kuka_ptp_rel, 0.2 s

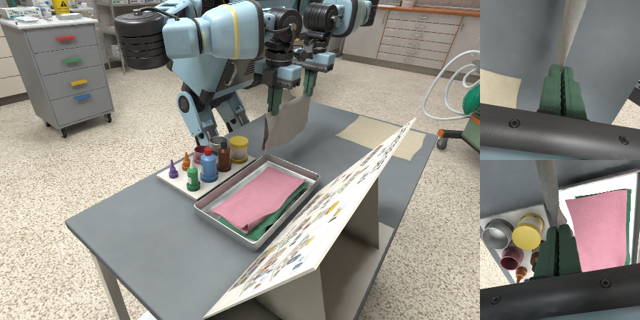R joints 101 67 -75 131 86 -96 -26, 379 -288 179, 0 -1 -100, 100 0 0, 2. L joints 116 -2 -91 96 90 -89 7, 384 -96 181, 0 0 -100, -100 1 0, 2. Torso joints 412. Base. Camera 743 -905 472, -51 67 -54, 78 62 3

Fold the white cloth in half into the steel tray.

R: PTP_REL {A1 -0.02, A2 0.06, A3 0.00, A4 -0.01, A5 0.00, A6 0.04, A7 -0.06}
R: GRIP(0.4)
L: PTP_REL {A1 0.00, A2 -0.06, A3 -0.01, A4 -0.06, A5 0.00, A6 -0.01, A7 -0.01}
L: GRIP(1.4)
SET_base({forward 0.0, left -21.1, turn_left 0.00})
